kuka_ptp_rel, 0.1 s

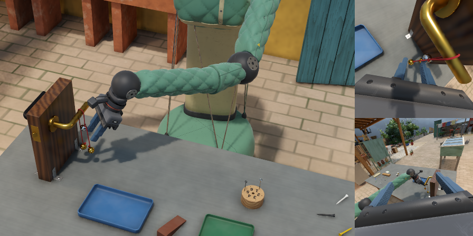R joints 37 74 1 137 -109 58 30, 622 -362 533, 89 41 -22, 43 -90 3, 110. L joints 67 -4 -50 57 -122 78 -8, 984 -255 137, 20 -50 -85, -82 -56 14, 33. Torso joints 649. Camera 2220 232 1277, -76 -13 -63, -19 98 2

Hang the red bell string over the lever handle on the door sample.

L: GRIP(36.8)
